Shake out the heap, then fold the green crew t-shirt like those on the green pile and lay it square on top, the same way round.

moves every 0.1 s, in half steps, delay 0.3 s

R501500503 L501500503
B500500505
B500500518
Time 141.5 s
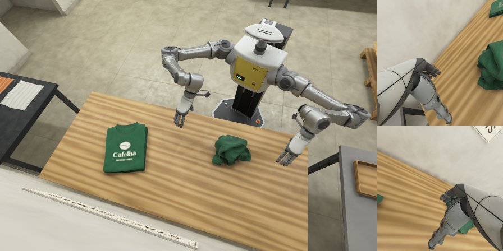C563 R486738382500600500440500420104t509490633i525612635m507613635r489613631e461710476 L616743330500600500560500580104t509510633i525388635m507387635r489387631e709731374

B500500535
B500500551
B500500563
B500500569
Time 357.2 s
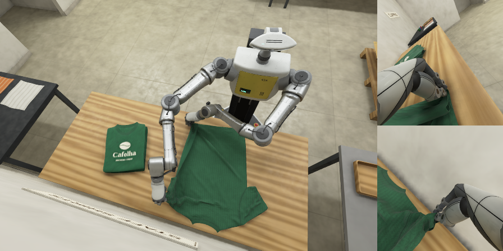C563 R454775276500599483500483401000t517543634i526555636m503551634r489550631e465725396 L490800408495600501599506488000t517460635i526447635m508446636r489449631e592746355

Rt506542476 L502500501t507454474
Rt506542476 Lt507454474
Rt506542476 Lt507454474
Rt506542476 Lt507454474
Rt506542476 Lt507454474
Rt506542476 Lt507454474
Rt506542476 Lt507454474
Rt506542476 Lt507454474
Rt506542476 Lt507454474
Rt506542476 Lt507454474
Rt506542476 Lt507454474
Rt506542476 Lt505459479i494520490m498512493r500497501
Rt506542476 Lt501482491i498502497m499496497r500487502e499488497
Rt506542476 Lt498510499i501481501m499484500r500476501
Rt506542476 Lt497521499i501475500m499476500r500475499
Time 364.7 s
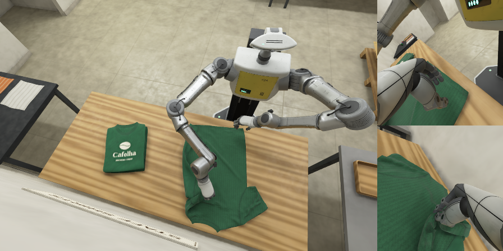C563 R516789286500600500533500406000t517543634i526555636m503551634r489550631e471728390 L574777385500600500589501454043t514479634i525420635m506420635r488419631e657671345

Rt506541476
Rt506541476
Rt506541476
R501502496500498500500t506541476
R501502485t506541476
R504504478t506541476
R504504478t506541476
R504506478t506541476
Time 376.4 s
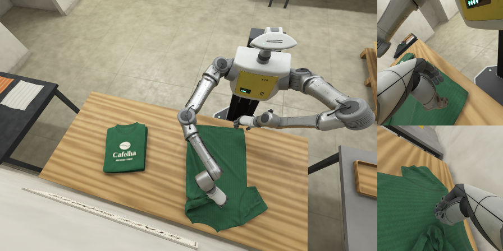C563 R532793279501600500573499431000t519550632i527558637m506548632r489555632e488733378 L575777385500600500589500454043t514479634i525420635m506420635r488419631e657671345

R469492514495496496500t496479501i501516501m500522503r500517501
R468490516495496496500t497480501i501517500m500516501r500513500
R469490514497496497500i499511499m500514501r500510499
R469492514497496497500i498505499r500506499
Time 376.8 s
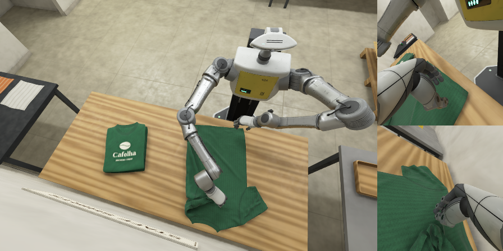C563 R529793280501600498573498432002t517542633i527562637m506558635r489561632e484733380 L575777385500600500589501454043t514479634i525420635m506420635r488419631e657671345

R470498512496496494500
R469510514496496494500
R470518512496496494500t500500501m501500500
R472520513496496494500t500501501i499499500
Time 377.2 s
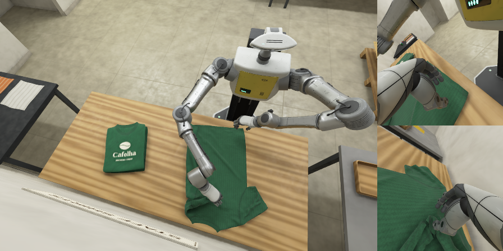C563 R522791282504600495575494434033t515526633i526576636m506575636r489574631e479734384 L575777385500600500589501454043t514479634i525420635m506420635r488419631e657671345

R479522509497496497500i499499499
R489526506
R499528502e508510497
R499528502e507512498
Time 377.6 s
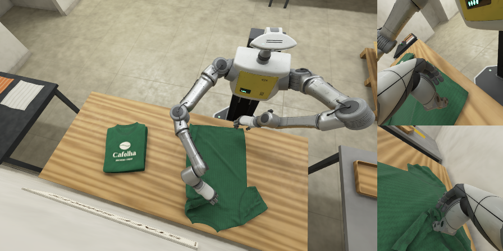C563 R516794284508599492577489437033t514526634i525575636m507575636r489575631e476738387 L575777385500600500589501454043t514479634i525420635m506420635r488419631e657671345

R502520501e507510498
R501512503e505508498
Re503500497
hold
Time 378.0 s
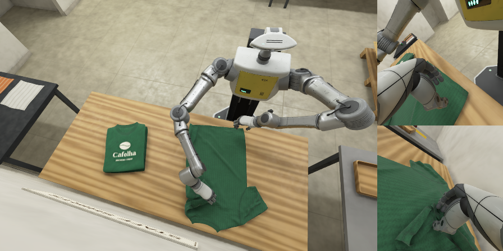C563 R515799284509599492577489437032t515526634i525575635m507575636r489576631e477741387 L575777385500600500589501454043t514479634i525420635m506420635r488419631e657671345

Rt500501500m500499500
R502500501t501504500i500497500m500495499r500496500
R504502500t501505500i500496500m500494499r500495500
R507502498499500497500t501505500m500494500
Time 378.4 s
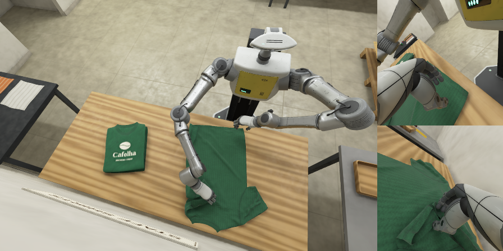C563 R516800284509599492577489437032t515526634i525575635m507575636r489576631e477740387 L575777385500600500589500454043t514479634i525420635m506420635r488419631e657671345

R507504498t501505500i500496500m500495500r500495500
R504504500t501504500i500496500m500495500r500495500
R504504500t501504500i500496500m500495500r500495500
Rt501504500i500496500m500495500r500495500
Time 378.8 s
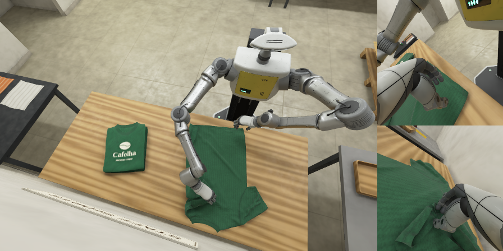C563 R517801284510599492577487437021t515532634i525570635m507568635r489570631e478741386 L575777385500600500589500454043t514479634i525420635m506420635r488419631e657671345

R502502501t501504500i500496500m500495500r500495500
Rt501504500i500496500m500495500r500495500
Rt501504500i500496500m500495500r500495500
Rt501504500i500496500m500495500r500495500
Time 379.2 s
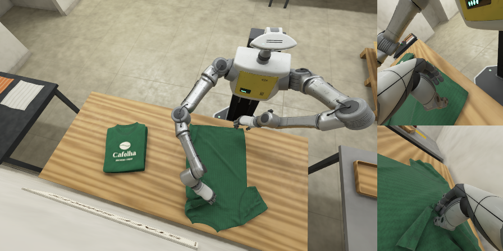C563 R517801283510599492577487437010t516537634i525565635m507562635r489563631e478741386 L575777385500600500589500454043t514479634i525420635m506420635r488419631e657671345

Rt501505500i500496500m500494500r500495500
Rt501505500i500495500m500494500r500495500
Rt501505500i500495500m500494499r500495500
Rt501507500i500495500r500496500
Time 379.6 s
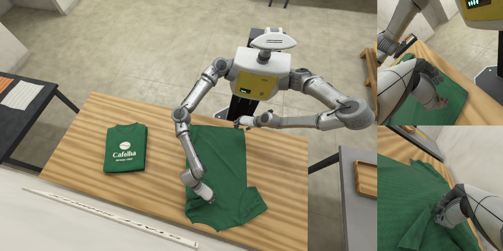C563 R517801283510599492577487437001t517541635i525560635m507556636r489557631e478741386 L575777385500600500589501454043t514479634i525420635m506420635r488419631e657671345

Ri500494499m499497498
Rt501503499i500494499
R504498501t502519493i498492497m499491496
R507488498t504534484i496486493m499487493
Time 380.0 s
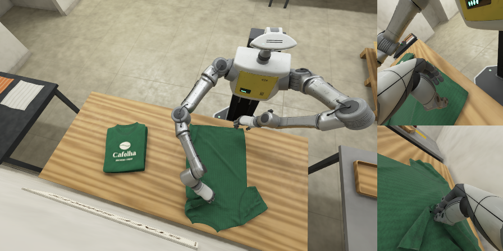C563 R517801283510599492577487437000t517542636i525555636m507556637r489552631e478741386 L575777385500600500589500454043t514479634i525420635m506420635r488419631e657671345

R510478497t507546474i494479489m498483491
R512474496t506545474i494478488
R510478497502500501500t506544475
R506488500t506543475i494478488
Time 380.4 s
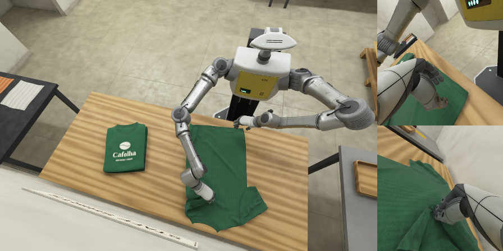C563 R518799283510599492577487437000t518546635i525553635m507555637r489552631e479740386 L575777385500600500589500454043t514479634i525420635m506420635r488419631e657671345

Rt506543474
Rt506543474
Rt506543475
Rt506543475
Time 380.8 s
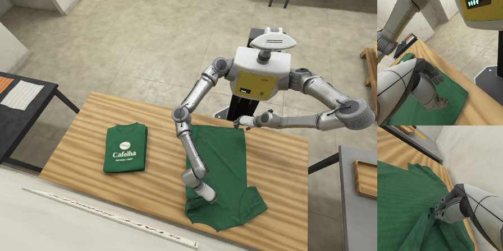C563 R519796282509599493577488437000t518547635i525553635m509555637r489552631e479739385 L575777385500600500589500454043t514479634i525420635m506420635r488419631e657671345

Rt506543475
Rt506543475
Rt506543475
R504498500500502500500t506543475
R512492496499504502500t506543475
R521488495501506503500t506543475
R526486495503506503500t506543475
R526486495503506503500t506543475
R526488495500506504500t506543475
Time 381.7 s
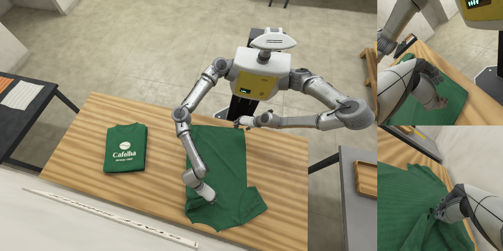C563 R521795282509599493576489436000t518547635i525553635m509556638r489552631e480738384 L575777385500600500589500454043t514479634i525420635m506420635r488419631e657671345

R526490493500506504500t506543475e514484486
R526496493503506503500t506543475e520486482
R526504493505508504500t506543475e521488484
R526508493504508506500t506543475
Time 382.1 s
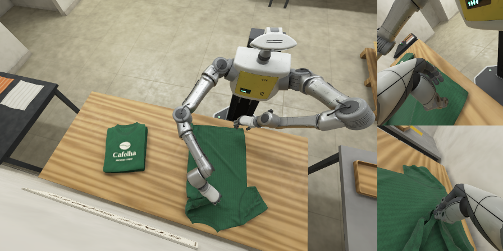C563 R525792280506600494573492432000t518547635i525553635m509556638r489552631e482735382 L575777385500600500589500454043t514479634i525420635m506420635r488419631e657671345

R528508494504506506500t506543475
R528508494505506504500t506543475
R524506494503506503500t506543475m496482490
R514504497t506543475
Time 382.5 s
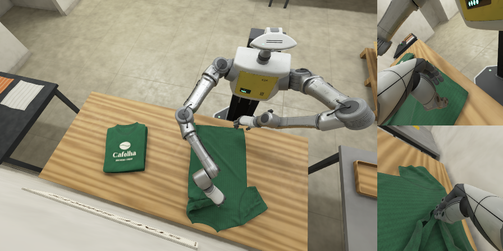C563 R531793278502600497570497428000t518547635i525553635m509556638r489552631e486733379 L575777385500600500589500454043t514479634i525420635m506420635r488419631e657671345

Rt506543475
Rt506542475
Rt506542475
Rt506542475
